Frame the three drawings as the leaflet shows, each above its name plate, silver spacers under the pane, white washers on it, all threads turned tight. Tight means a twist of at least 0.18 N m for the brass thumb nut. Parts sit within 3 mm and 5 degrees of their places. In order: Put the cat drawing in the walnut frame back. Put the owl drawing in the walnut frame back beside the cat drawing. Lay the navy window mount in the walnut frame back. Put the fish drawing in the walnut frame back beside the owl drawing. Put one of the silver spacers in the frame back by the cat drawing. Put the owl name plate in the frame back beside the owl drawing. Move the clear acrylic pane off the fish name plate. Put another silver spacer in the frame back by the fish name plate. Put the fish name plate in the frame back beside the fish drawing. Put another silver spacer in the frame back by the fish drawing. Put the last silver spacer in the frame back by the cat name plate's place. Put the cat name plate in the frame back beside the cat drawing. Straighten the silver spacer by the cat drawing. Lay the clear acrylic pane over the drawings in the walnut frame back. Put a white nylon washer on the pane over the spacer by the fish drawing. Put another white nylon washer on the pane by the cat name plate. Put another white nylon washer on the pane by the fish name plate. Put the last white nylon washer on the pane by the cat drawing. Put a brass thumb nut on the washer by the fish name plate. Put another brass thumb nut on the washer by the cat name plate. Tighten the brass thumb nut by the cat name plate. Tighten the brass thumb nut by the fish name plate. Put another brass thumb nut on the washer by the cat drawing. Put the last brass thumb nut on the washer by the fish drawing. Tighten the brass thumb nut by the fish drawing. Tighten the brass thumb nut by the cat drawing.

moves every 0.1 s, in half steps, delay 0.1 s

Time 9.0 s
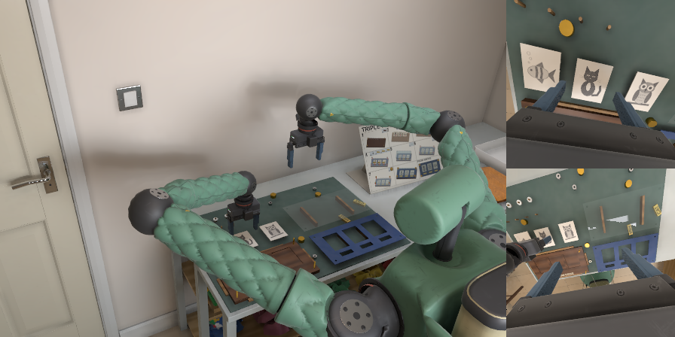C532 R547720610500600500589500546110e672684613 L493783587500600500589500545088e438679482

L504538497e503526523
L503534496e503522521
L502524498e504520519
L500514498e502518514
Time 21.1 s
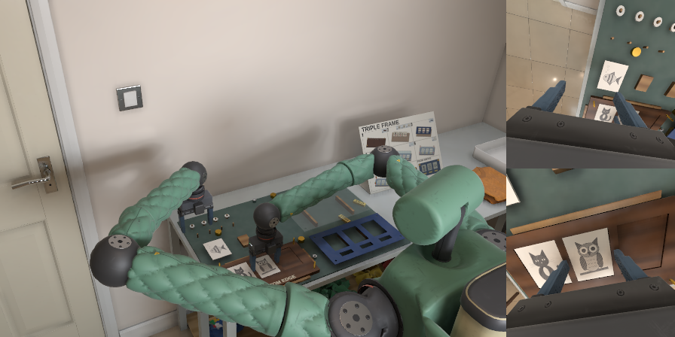C532 R512790553500600500589500546083e623718611 L453762568500600500589500545089e425685445

R523426509500500502460e522460505 L553558523e508514560
R546434518500500500465 L559564528e511514568
R576462532 L555560526
R598488539 L544550520
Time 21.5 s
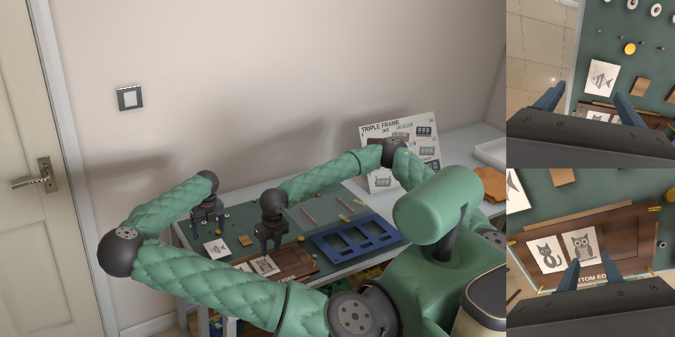C532 R519777555500600500589500546040e628710613 L463774573500600500589500545089e426687455

R605496542 L532536514
R603498542 L521516507
R603500542e610504509 L510506501
R603500542e616502506
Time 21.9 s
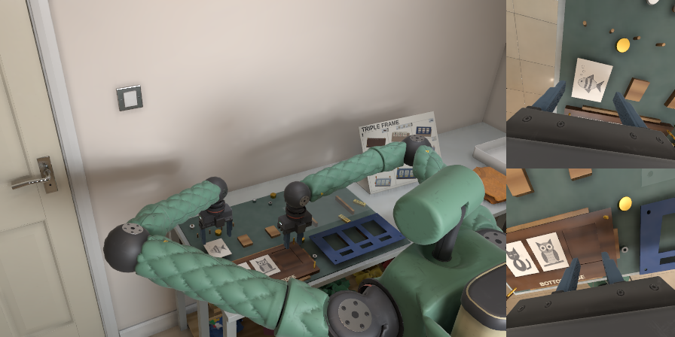C532 R540777564500600500589500546040e650710617 L469781575500600500589500545089e427690461

R603498542
R603500542 L502496498500500502500
R605500542
R605500542e618506482
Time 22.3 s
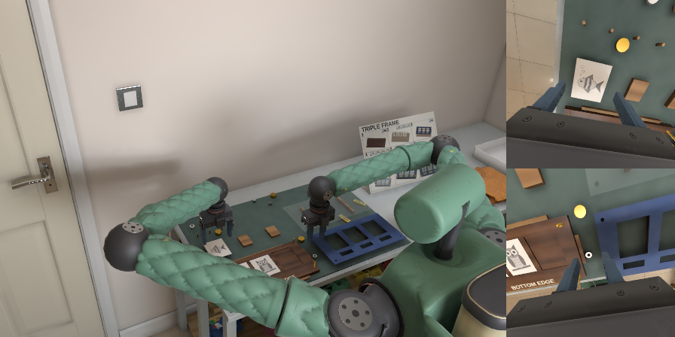C532 R561777573500600500589500546040e675710617 L469781576500600500589500545089e427689461

R601498542e614504477
R601498542500502500500e615506471
R605498544e620508464
R603502542e615508459
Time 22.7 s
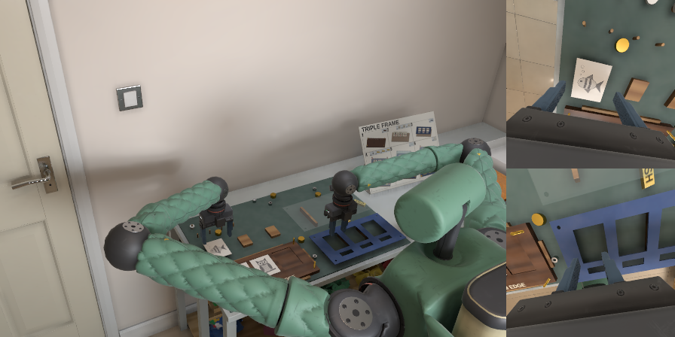C532 R582777582499600500589501545040e701710612 L469781576500600500589500545089e427689461

R603500542 Le503510510
R594494539
R588498536
R573502528
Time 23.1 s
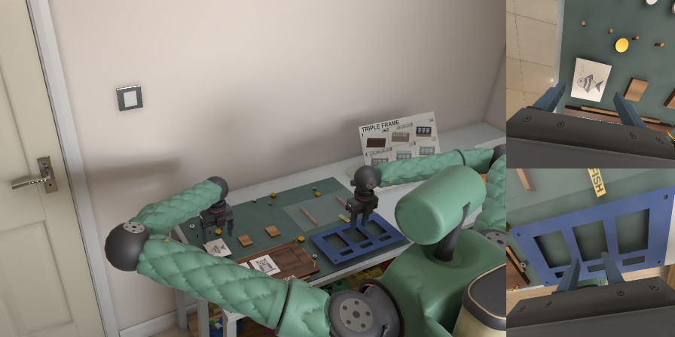C532 R602778591499600500589501545040e725711602 L469781576500600500589500545089e427690461

R550498521
R529498512
hold
hold
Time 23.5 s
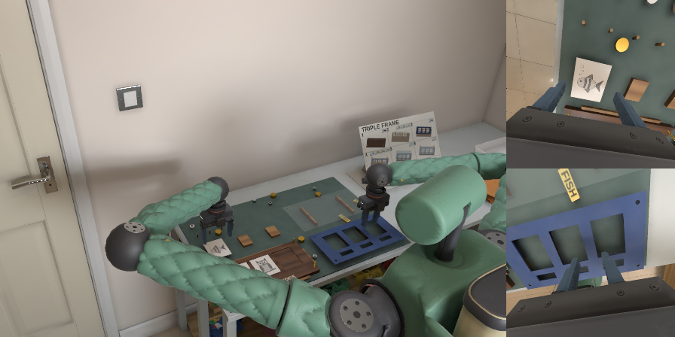C532 R612778595499600500589501545040e737713595 L469781576500600500589501545089e427690461

hold
R500496498
hold
R498496498 L499496496
hold
R498498498 L498498498
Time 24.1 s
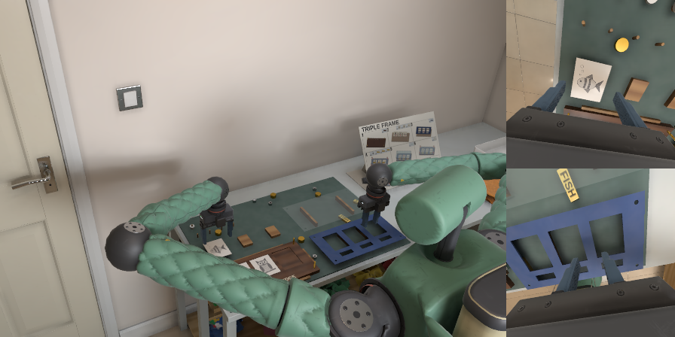C532 R612778595500600500589501545040e738713594 L469781576500600500589501545089e427690461

hold
hold
R500514498 L501514496
R498534498 L501530494
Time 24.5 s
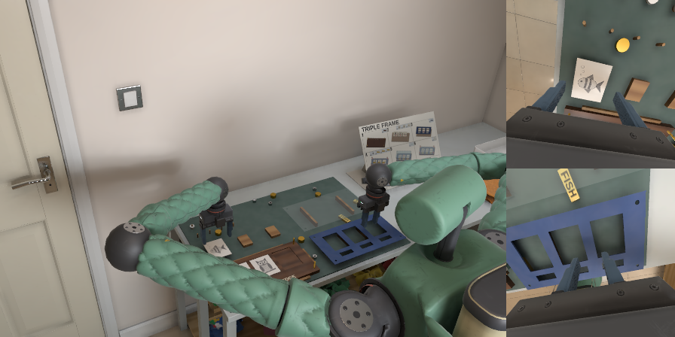C532 R612778595500600500589500545040e737713595 L469781576500600500589501545089e427690461

R498544498 L501540494
R498542498 L501538496e502518518
R501536496 L501532496e502514516
R501528496 L500524498e502516516
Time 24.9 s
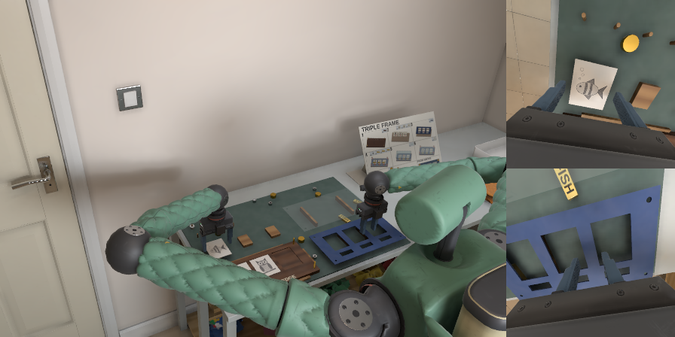C532 R611788595500600500589500545040e737716595 L469790575500600499589501545089e427693462

R500514498 L500512498e502512514
R500502498
hold
hold
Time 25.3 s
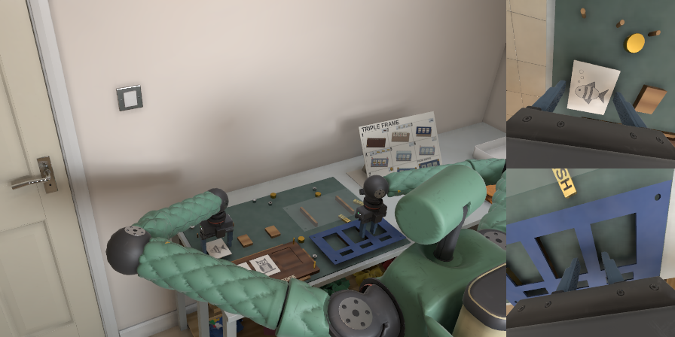C532 R611791595500600500589500545040e736717595 L469792575500600500589501545089e427694463

R500496498500500500478 L500498498502500500484
hold
hold
hold
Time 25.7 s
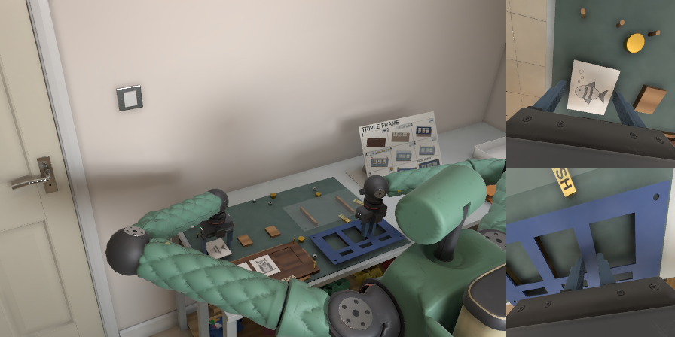C532 R611791595500600500589501545023e736717595 L469792575499600500589500545076e427694463

L500496498500500500497
hold
R500498498502500500490
L500498498
hold
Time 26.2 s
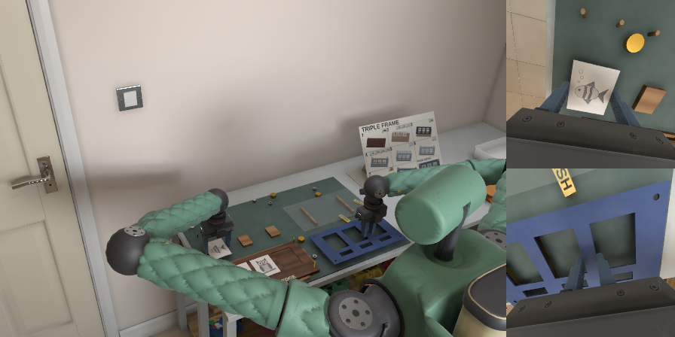C532 R611791595500600500589500545023e736717595 L469792575499600500589500545075e427694463

hold
hold
L500472498
L504448497
L525434493e506476503
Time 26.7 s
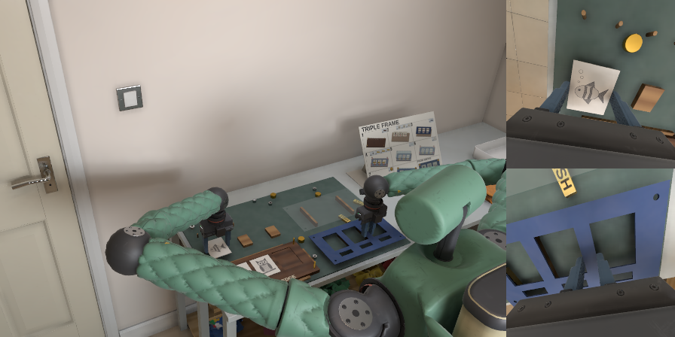C532 R611791595500600500589500545023e736717595 L469789575499600500589500545075e427694462

L548440488e510472513
L577462486e512482528
L597488481e515490540
R500498500 L610502478498500498500e516494547
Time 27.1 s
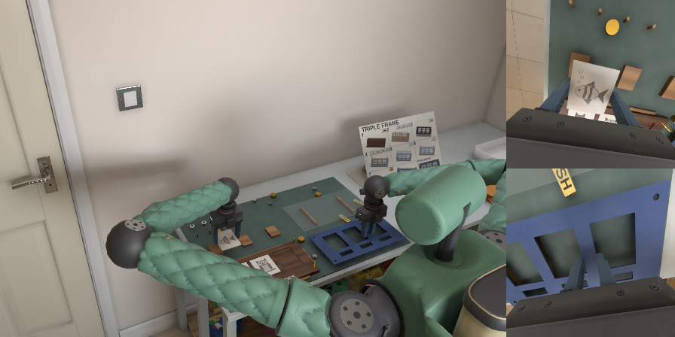C532 R611791595500600500589500545023e736718595 L481780573499600500589500545075e428688462

L606502478e518494549
L608504476e521496555
L610502477e523494558
L610502477e528496564
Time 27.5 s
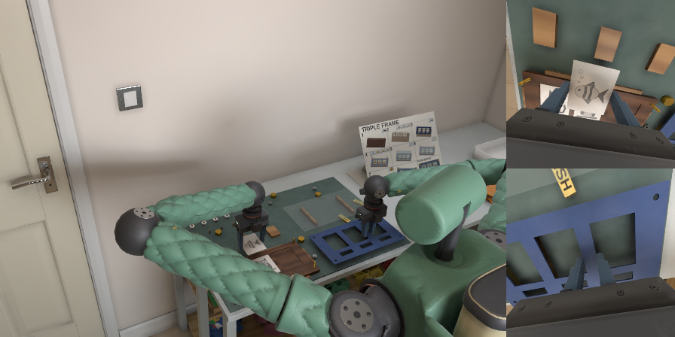C532 R611791595500600500589500545023e736717595 L503781568500600500589500545075e431686471

L606502478e530496565
L595502481e530498563
L585502481e530498559
L562500486e524500546
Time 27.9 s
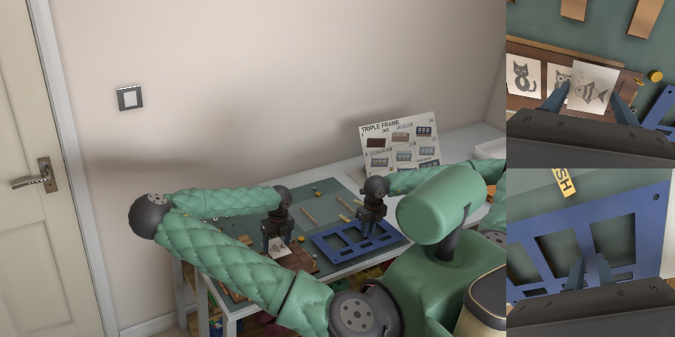C532 R611791595500600500589500545023e736717595 L525782564500600500589500545075e437683483

L542500489e516504532
L521498493e506508517
hold
hold
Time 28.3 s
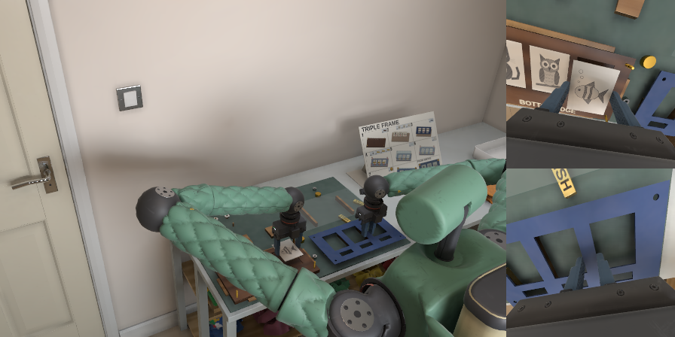C532 R611791595500600500589500545023e736717596 L533782563500600500589500545075e440683489

hold
hold
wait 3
L500516498
L500532498
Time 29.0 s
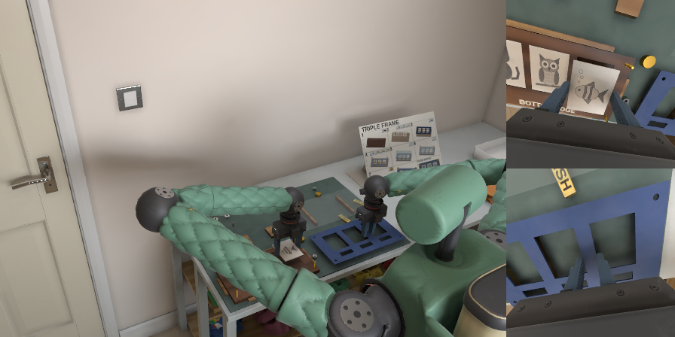C532 R611791595500600500589500545023e736717595 L533782563500600500589500545075e440683489

L500538498
L498530498
L498520498
L498510498
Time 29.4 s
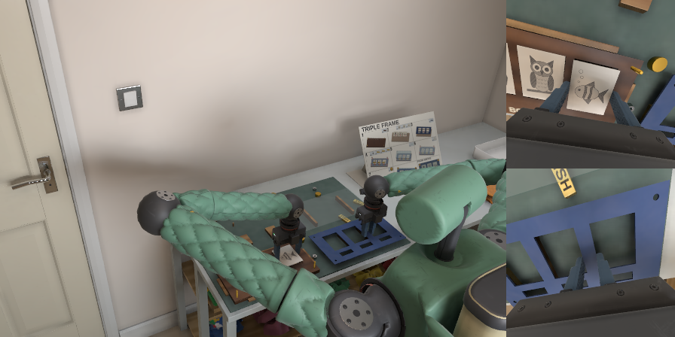C532 R611791595500600500589500545023e736717595 L533790563500600500589500545075e440687491

L500506498
L500506498
hold
hold
